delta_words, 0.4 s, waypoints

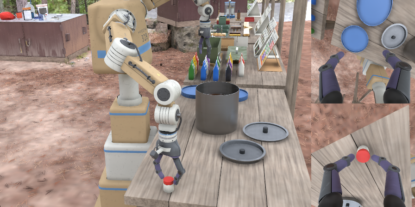R 23 674 1041, 0 100 0, -77 0 64, 42, tips 0 -29 146, 0 29 146. L 257 469 1961, 0 100 0, 26 0 -96, 99, tips 0 58 146, 0 -57 147. Base. Camera 722, -1 36 93, 100 3 0

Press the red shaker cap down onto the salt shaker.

R left 1 up 15 near 1 open 1t500500500i500499500 L tipaway 0 open 1t500500500i500500500 B500500500
